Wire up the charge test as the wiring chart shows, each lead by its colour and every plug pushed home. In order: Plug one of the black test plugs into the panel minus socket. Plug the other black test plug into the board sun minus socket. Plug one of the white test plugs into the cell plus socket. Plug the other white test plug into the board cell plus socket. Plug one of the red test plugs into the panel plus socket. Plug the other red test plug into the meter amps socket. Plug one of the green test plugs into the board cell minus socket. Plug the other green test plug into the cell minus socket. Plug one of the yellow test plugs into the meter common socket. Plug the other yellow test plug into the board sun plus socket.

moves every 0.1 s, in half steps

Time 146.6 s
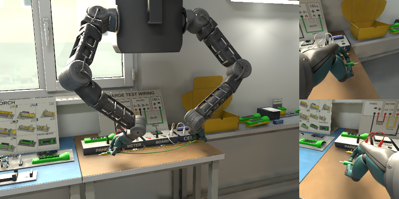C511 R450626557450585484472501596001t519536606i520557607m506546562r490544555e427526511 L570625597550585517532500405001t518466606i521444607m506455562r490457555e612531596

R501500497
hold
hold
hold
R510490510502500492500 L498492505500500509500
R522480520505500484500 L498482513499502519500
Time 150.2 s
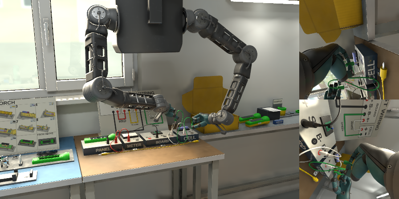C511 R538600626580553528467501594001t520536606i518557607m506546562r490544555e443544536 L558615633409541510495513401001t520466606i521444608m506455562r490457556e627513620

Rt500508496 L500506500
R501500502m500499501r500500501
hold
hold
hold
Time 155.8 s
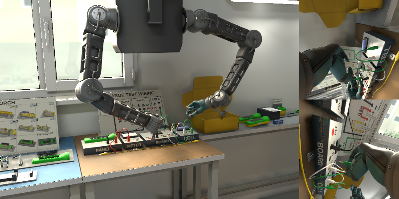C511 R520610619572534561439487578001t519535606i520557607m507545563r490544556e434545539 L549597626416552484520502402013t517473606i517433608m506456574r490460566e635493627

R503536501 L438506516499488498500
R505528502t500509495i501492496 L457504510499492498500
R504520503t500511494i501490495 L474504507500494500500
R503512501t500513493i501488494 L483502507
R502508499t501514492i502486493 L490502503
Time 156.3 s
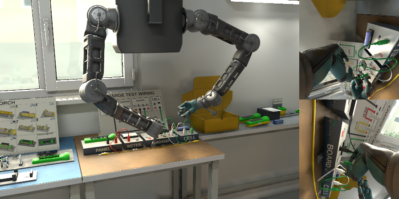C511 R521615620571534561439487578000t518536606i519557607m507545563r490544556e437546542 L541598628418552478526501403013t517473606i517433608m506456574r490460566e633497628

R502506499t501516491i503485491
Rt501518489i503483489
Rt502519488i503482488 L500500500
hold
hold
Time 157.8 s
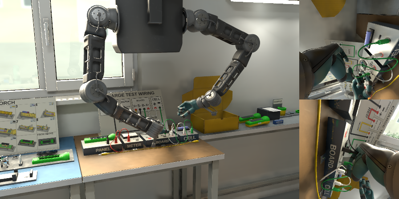C511 R521617621572535560439490579001t518536607i518557608m506546562r490544555e437547543 L540598628418552479526501403013t517473606i517433608m506456574r490460566e633498628

R499508498t501512494i502489494m500499501r500500501
R499508498t502514492i503487492
R500500500t503517490i504484490
hold
hold
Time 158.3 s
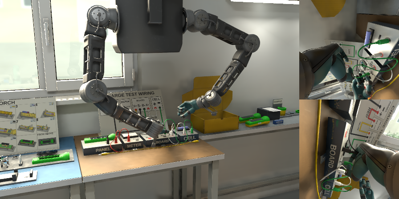C511 R521617621572535560439490579000t518536606i518557608m507545563r490544556e437547543 L540598628418552479526501403013t517473606i517433608m506456574r490460566e633498628

hold
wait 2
R499500498t502519488i504482488
R499498498i504481487
R499496498i504482488
R497496499499500498500t502515491i503486491m500501499r500500499
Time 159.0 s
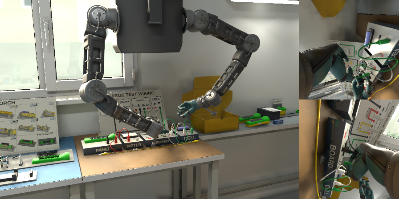C511 R520617620572535560439490579000t518536606i519557608m507545563r490544556e437547543 L540598628418552479526501403013t517473606i517433608m506456574r490460566e633498628

R496498500496500497500t501510494i502490494
R497500499t501509495i502491495
hold
R502502499m500499501
R500504500
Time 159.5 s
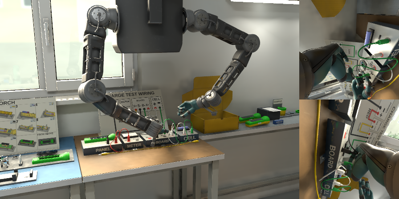C511 R520617620572535559439492579000t518536606i519557608m506545562r490544555e436546542 L540598628418552479526501403013t517473606i517433608m506456574r490460566e633498628

R500506500
R500506500
R500508500t502511494i502489494r500500501
R500508500t502514492i502487492
R499500498t503515491i501485490
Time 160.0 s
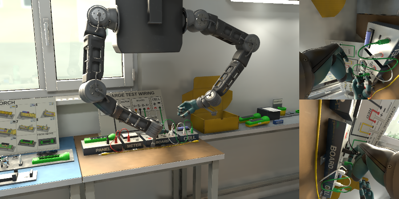C511 R520618621572535560439492579000t516536606i522557608m507545563r490544556e437547543 L540598628418552479526501403013t517473606i517433608m506456574r490460566e633498628

R500498496i500485490
hold
hold
hold
hold
R502498499t502511494i502488493m500501499r500500499
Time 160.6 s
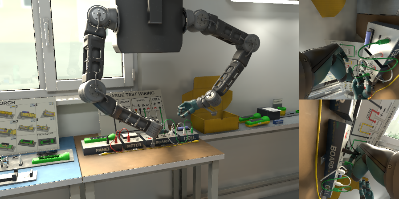C511 R520617620572535559439492579000t517536606i519557608m507545563r490544556e436546543 L540598628418552479526501403013t517473606i517433608m506456574r490460566e633498628

R503498501t502509496i502490495
R504498500
Rm500500501
hold
R500500500
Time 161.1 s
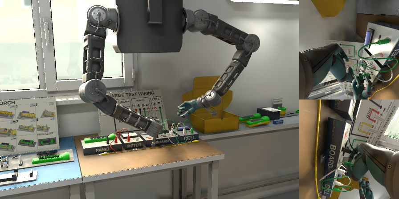C511 R520617620572535559439492579000t517536607i521557609m506546563r490544555e437546543 L540598628418552479526501403013t517473606i517433608m506456574r490460566e633498628

hold
hold
R500498500504498500500
R500498500510498501500
R501498502512500500500
R500500500512500500500
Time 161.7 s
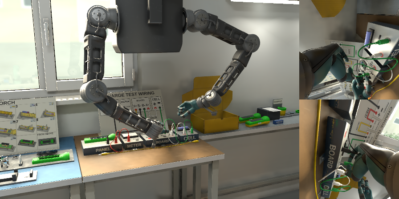C511 R520617621572532562439488578000t517536607i521557609m506546563r490544555e437547544 L540598628418553479526501403013t517473606i517433608m506456574r490460566e633498628

R500500500507500501500
hold
hold
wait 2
R497500499503500501500
hold
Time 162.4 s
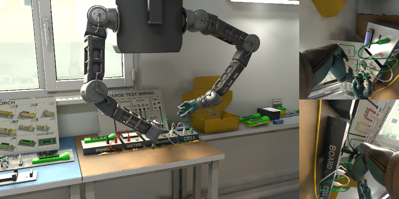C511 R520616621572530563439484578000t517536607i521557609m506546563r490544555e438547545 L540598628418552479526501403013t517473606i517433608m506456574r490460566e633498628

R497502499
R500504500
R500504500
R502504499
R502506499
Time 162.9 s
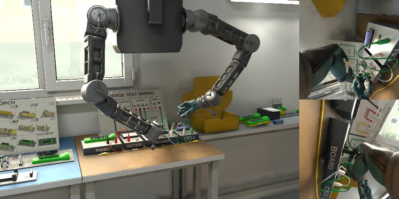C511 R520617621572530563439484578000t517536607i521557609m506546563r490544555e438547546 L540598628418552479526501403013t517473606i517433608m506456574r490460566e633498628

R500506500
R500506500
R500506500
R500508500t502511494i500489494r500500501
Rt502513493i500487492
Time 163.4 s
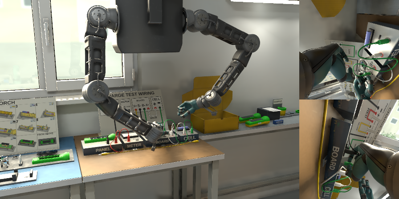C511 R520618621572530563439484577000t516536607i522557609m506546563r490544555e439548546 L540598628418552479526501403013t517473606i517433608m506456574r490460566e633498628

R499506498t503515492i500486491
Rt503517490i500484489
Rt504519489i503482488
Rt505520487i505480486
hold
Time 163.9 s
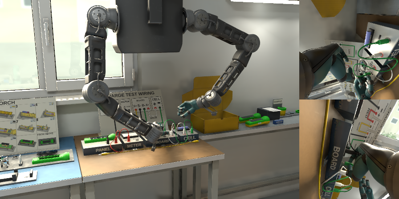C511 R520619621572530563439484578000t515536606i518557609m507546563r490544556e439548546 L540598628418552479526501403013t517473606i517433608m506456574r490460566e633498628

hold
hold
R498506501500498504500
R500512500499498510500
R499516498500498512500
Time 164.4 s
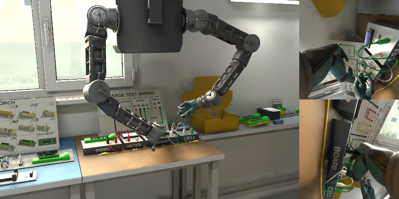C511 R520620620570533563439482577000t515536606i518557609m507546563r490544556e440548546 L540598628418553479526501403013t517473606i517433608m506456574r490460566e633498628

R499514498502498512500
R499514498503498514500
R502514499501498513500
R500516500491498509500
R499514503486498503500
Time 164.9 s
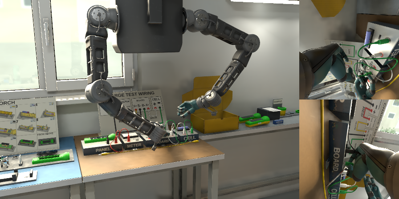C511 R521621621566540564440477576000t513537605i518557609m507546563r490544556e443547545 L540598628418552478526501403013t517473606i517433608m506456574r490460566e633498628

R497516504488500495500
R495516503493500488500
R493518499501500490500
R494518497507500496500
R496518497505500504500
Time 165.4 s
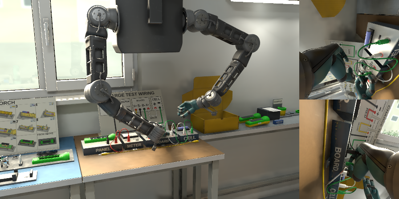C511 R520621621568537563438482577000t513537605i518557609m507546563r490544556e442547545 L540598628418552479526501403013t517473606i517433608m506456574r490460566e633498628

R499516498499500510500
hold
hold
hold
R495516496497500499500
R493516495497498499500
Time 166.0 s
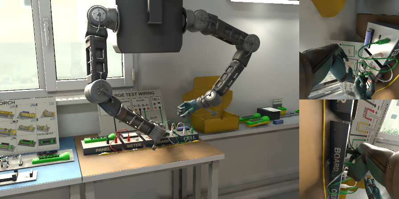C511 R520621621566540563439480577000t513537605i518557609m507546563r490544556e442547545 L540598628418552479526501403013t517473606i517433608m506456574r490460566e633498628

R492518493500498500500
R493518492504498503500
R496516493504498507500
R498512497500498512500
R498510497492500511500
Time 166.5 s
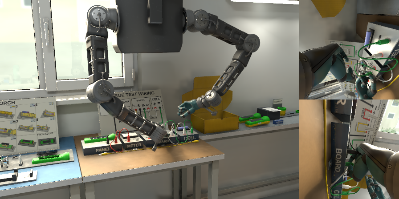C511 R520623620563544564439476576000t513537606i518557609m507546563r490544556e444547545 L540598628418553479526501403013t517473606i517433608m506456574r490460566e633498628

R497510499485500506500
R496512500482500496500
R494512501485500490500
R491514500497500486500
R489514497506498485500
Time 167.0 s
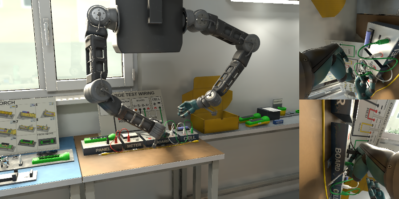C511 R520623621566545561438486577000t513537606i518557609m507546563r490544556e442547543 L540598628418553479526501403013t517473606i517433608m506456574r490460566e633498628

R491516496510498494500
R493514495511498503500
R494514494503498510500
R496514497495500512500
R496514497493500508500
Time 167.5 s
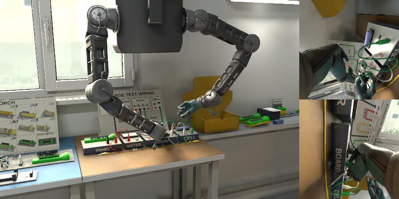C511 R520623621564545563438481576000t513537605i518557609m507546563r490544556e444547544 L540598628418553479526501403013t517473606i517433608m506456574r490460566e633498628

hold
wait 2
R496510497t507517490i504482488m500499500r500499501
R499504498t506507496i502492494m500498504r500498504
R499500498t505496501i500505498m500498507r500498507
R499494498t504492500i499509499m500501507
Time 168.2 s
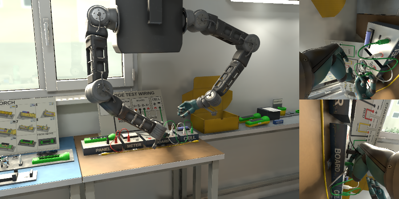C511 R520622620563547562438481577000t515536605i519558608m507544567r490542560e444547543 L540598628418552479526501403013t517473606i517433608m506456574r490460566e633498628

R491486491t503491501i499510500m500500508r500499505 L503500494502500495500
R482474485499500498500t501493501i499506501m499500507r500499504 L507500487503500489500t499506500i499494500
R473458472491500496500t500497501i500501500m500499504 L509502479505500484500t498514506i498483508
R466444464484502495500i500499500m500499500 L510502474505500481500t499518514i498475518
R457446455479504507500t500501500m500500499 L514502464507500476500t499524516i499475515
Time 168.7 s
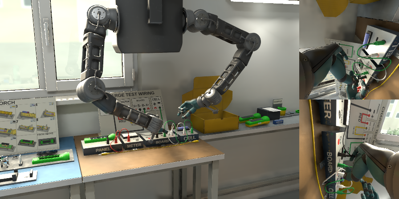C511 R515614615564549559438488578013t518527607i518567608m506543576r490540566e435543533 L542599624424562480526501403035t516485614i515415619m506456574r490460566e634496627

R451454449478504519500t500501500m500500499 L517502461508500470500t501519510
R452468447481504527500 L519502460509500467500t501512504
R452478447483506530500t499494500i499506500 L519502460509500467500t499504501
R450484448484506532500t497486505i497517507 L518504458509500467500
R450484448484506532500t498482513i497525517 L518504458509500467500t499501500
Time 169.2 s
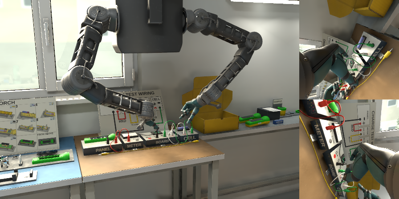C511 R502607601553572545445489583022t517521608i516574610m506543575r490540566e427530516 L548600614444582486526502404061t515505625i515401625m506456574r490460566e634496623

R450484448485504534500t499476516i499523515 L518504458509498467500
R451486449483504535500t501479511i501512508 L520504459509498467500
R453486448482506533500t501488504i501507501 L518504458509500467500
R452486447482506533500t499496501i500503500e493460467 L517504461509500467500
R450486448485506534500t499498500e495462471 L513510470509500467500
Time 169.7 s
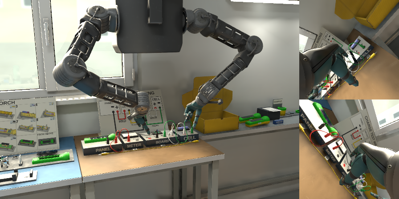C511 R488603586530591529453488587061t516495625i515600625m506543575r490540566e424520506 L554602603470595493527502404062t515506625i515401625m506456574r490460566e633503618

R454490450485506534500 L511516482508500466500
R453502462483506535500 L508520493508500466500
R452516472482504533500 L505524502509500467500
R454526480482504533500 L505526504509500467500
R453528481482506533500 L505526504509500467500
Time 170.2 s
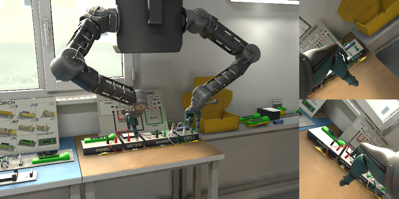C511 R475605575503599513461489591063t515493624i515600625m506543575r490540566e424515503 L557607602500600501528501404062t515506625i515401625m506456574r490460566e628514611

R453530481482506533500 L503526505509500467500
R454530482485506534500 L504526503509498467500
R455530481485506534500e503520514 L504526503509500467500
R454530480482506533500e496522518 L505528504509500467500
R453530481482506533500 L503528505509500467500
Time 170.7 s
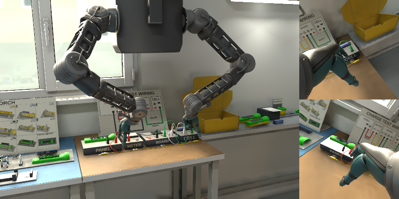C511 R461613570473596498469494595063t515493624i515600625m506543575r490540566e426519505 L560614603529595510529501404062t515506625i515401625m506456574r490460566e619525605

R453530481482506533500 L505528504509500467500
R456532483484506532500 L503530505507500471500
R459534488485504527500e506524519 L500534512505500476500
R470538503492502518500e494532531 L497534520504500486500
R480540518496502509500e498534533 L496534521502500495500
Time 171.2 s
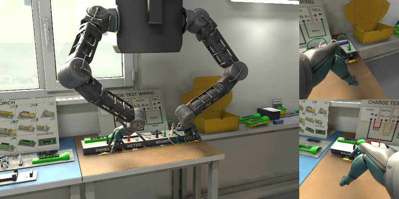C511 R449621566450586487474499596063t515493624i515600625m506543575r490540566e427525510 L561622606549585516529501404062t515506625i515401625m506456574r490460566e609534601

R491534521 L495526519
R497522515 L496518514
R498514508 L497512506500500500500
R498508505 L497508504
R499504503 L499504503
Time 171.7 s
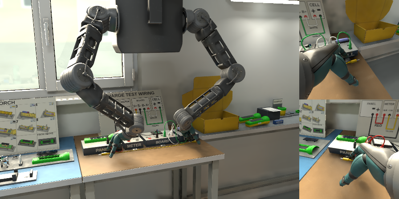C511 R448627569449585487474500597063t515493624i515600625m506543575r490540566e428529514 L560626609550585516529501404062t515506625i515401625m506456574r490460566e606536602

hold
hold
hold
hold
R490504503500498500500t500503501i500497501m500500499 L512502505500498500500t500498501i500503501
R481508506500496500500t500508502i500492502m500500498r500500498 L521506509500496500500t500493501i500508501m500500498r500499498
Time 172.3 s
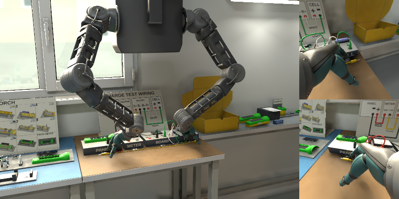C511 R447627570449585486474500596062t515494625i515599626m506543574r490540566e428529514 L561627609550585516530501405062t515506625i515401626m506456574r490460566e607535602

R481514506500496500500t500503501i500497501m500500499r500500499 L525512511t500498500i500502500m499500500r500499500
R488518502t500508501i500492501m500500499r500500499e493510516 L518518508500498500500t500494501i500506501m500500499r500500499
R494518501500498500500t500516501i501484501m500500497r500500497e490514519 L511520503t500504499i500495499m500500501r500500501
R497514499t500526500i501475500e491512517 L504518500
R503510489t500514500i500485501m500500497r500500497e497506506 L502510492r500500501
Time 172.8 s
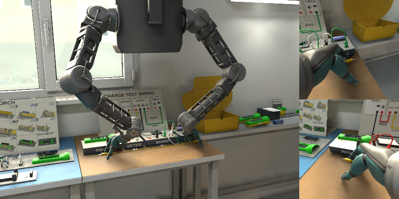C511 R444631572449585486472499596035t515514627i516585628m506544571r490540563e426531517 L565631611550585517532501405058t515503625i515403626m506456574r490459565e608535603

R506508474t500481497i499515497m500500504r500500504 L505504481
R509504475t500475498m500500502 L506500474
R507502480t499476497i500518497m500500503 L506500478
R507500480t499492499i500504499 L504502479
R508500477 L506502478
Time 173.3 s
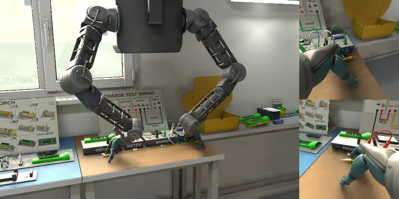C511 R446632566449585485471500596063t515493624i515599625m506543574r490540566e427531516 L566632606550585517532501405061t515505625i515401625m506456574r490460566e607535601

R508500477t500502500m500500501 L505502476i500501500
R506500483 L504500479
R504498491 L501498490i500502501
R501498502t500506500 L497498502t500495500
R500496512t500510497 L494498510t500490497
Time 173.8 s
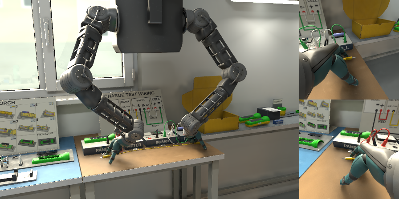C511 R447632562449585485472500596060t515496624i515599625m506543574r490540566e427530515 L567631602550585517532501405061t515505625i515401625m506456574r490460566e607535600

R499496514t500512491 L493496513t500489494i499500500
R500496512t500513484 L494496510t500489488
R500496512t501511485 L494496510t501489485i500499500
R501496513t502513491 L491496509t501488488
R501498513t502510497 L492496511t501488494i500499500
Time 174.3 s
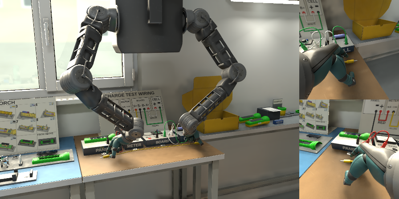C511 R447630566449585485471500596038t516518607i515599625m506543574r490540566e427530516 L565630605550585517531501405040t517484609i515401626m506456574r490460566e607535601

R500498512 L494496510i500498499
R499496510 L496498509
L496498505t500497499
R501500502t500502499
Rt500502500 Lt500498500
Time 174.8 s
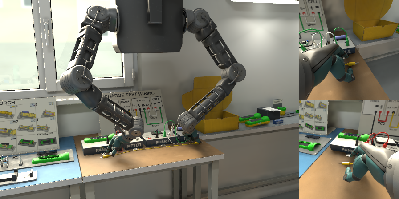C511 R447630568449585485471500596031t517525606i515599625m506543574r490540566e427531516 L564630607550585517531501405030t517475606i515403626m506456574r490460566e607535602

hold
Rt500497500
R500498500t500494505i500494500 Lt500504506i500503499
R499494498t500484515i500498500 L501494497t499518516i500500499
R500488496t497475517 L501488497t494528516
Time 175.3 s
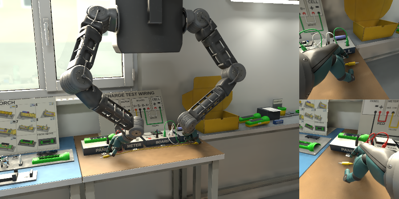C511 R447629568449585485471500596035t517519614i515595625m506543574r490540566e427531516 L564629607550585517531501405034t517480615i515405626m506456574r490460566e607535601

R501482493t498479510 L502482495t498522509
R503478494t499489503 L503478494t501511502
R503476494t500495500 L504476491t503505500e514490492
R502476492 L505478493t500503500
R502480492 L502482492
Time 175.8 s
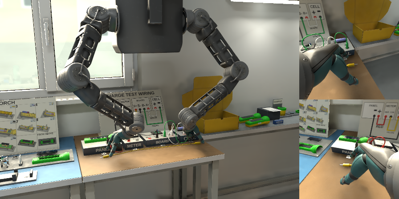C511 R448624566450585485471500596058t515497624i515597625m506543574r490540566e425528514 L565624605550585517532501405059t516503624i515403625m506456574r490460566e610533601

R502484495t500506500i500494500 L500484496t499493500i500506500
R502490499t500510496i500488491 L501488497t500489496i500513491
R501492497t500512490i500488489 L502492499t500488490i500512489
Rt500513483i501488484 L501496497t501488483i501512484
R499496498t501510486i502490490 L499496498t501490486i502510490
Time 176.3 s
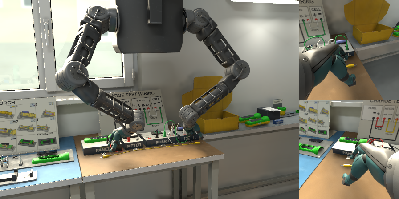C511 R448621565449585485472500596038t515509618i515582616m506543574r490540566e424527513 L565621604550585517532501405038t515490618i515418616m506456574r490460566e612532601

Rt501512492i501490495 Lt501488492i502510495
Rt501510498i501491499 Lt501490498i501509499
Rt501508499i501495499 Lt500496499i500505499
Rt500502500i500499499 Li500504500
Rt500501499i501495498m500500498r500500498 Lt500501500
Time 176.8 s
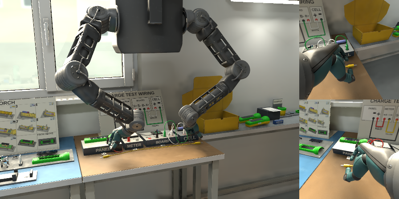C511 R448621565449585485472500596016t517525606i517569607m506543574r490540566e424526512 L565621604550585517532501405018t517477606i517432608m506456574r490460566e612532601

Rt500498500i500498501m500501500r500500499 Lt500498500i500502500
Rt500503500m500500501 Lt500496500
Rt501506498i501495498m500500499r500500499 Lt500503500i499492500
R499502503500498500500t500502499i500497499m499500500r500500501 L502508503500504500500t498514507i498481510
R497506504500496500500t501505498i501494497m500500498r500500499 L501516506500508500500t497516511i498485510
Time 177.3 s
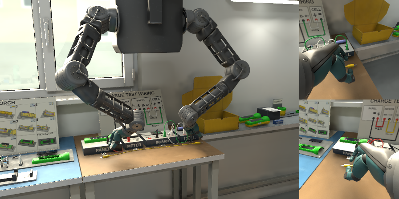C511 R448621565449585485471500596009t517529605i518563606m506543573r490540565e424527512 L565621604550585517531501405025t516480609i516424612m506456574r490460566e611532600

R496510505500494500500t500499501i499503501m500500501r500500501 L501526511500512500500i499491507
R494510506500494500500 L501530513500514500500i500497502
R494512506500494500500i499504502 L501532511500514500500t499502502
R492514507500492500500 L500530509500512500500t501501501
R493516508500492500500 L501526506500508500500
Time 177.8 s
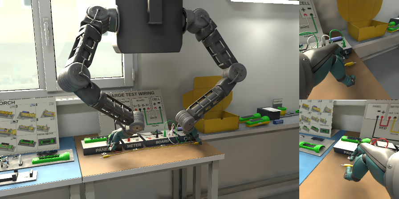C511 R447624566450585482466500594012t517528606i517566608m506543574r490540566e426528514 L565629607552585511520501402042t514492618i515414619m506456574r490460566e607535600

R493516508500492500500 L500522504
R493516508500490500500 L501518502
R492516507500490500500 L499514498
R491516509500492500500 L499508498
R491516509499492498500
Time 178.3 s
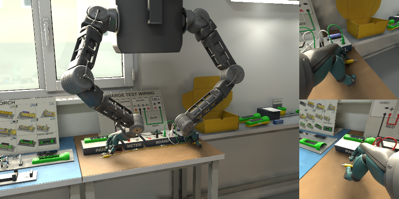C511 R445628568452585478458500591012t517528606i517566608m506543574r490540566e428531516 L565633607552585510518501402042t516492618i515414619m506456574r490460566e605537599

R493516508499490498500 L502500503
R494514506500490500500 L500498509t499498496i500505493
R494514506500492500500e503510514 L501498513t500488488i501512489
R495514507500494500500 L499498514t501488489i501511491
R494514506 L497498515t501490493i501509496
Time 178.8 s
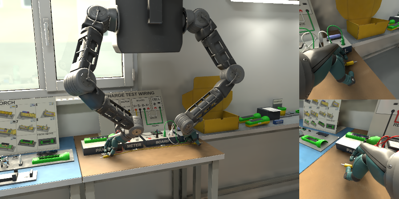C511 R443632570454585474451500587012t517528606i517566608m506543574r490540566e430534519 L565633609552585510518501402026t516482608i516425609m506456574r490460566e605537600

R498512501500498500500 L496500514t500499498i500502499
R498510501 L500502509t500496499i501505498m500500499r500500499
R501510502 L505506504t500498500i500502500m500500501r500501500
R500510500 L505510502m500500501
R502508499 L505514502i500501500m500500501
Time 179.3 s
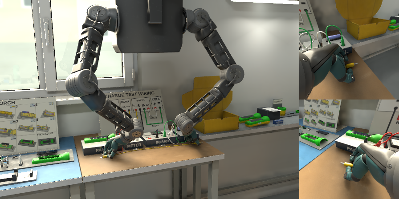C511 R443635570454585474451500587012t517528606i517566608m506543574r490540566e431535521 L565634612552585511518501402018t516477606i517431608m506456575r490460566e605537601

R500506500 L503514501t501495499i501506498m500500497r500499498
R500506500 L503512501t501499500i500499500m500500499r500499500
R500508500 L500510500
R500508500 L500508500
Lt499502501m500500501
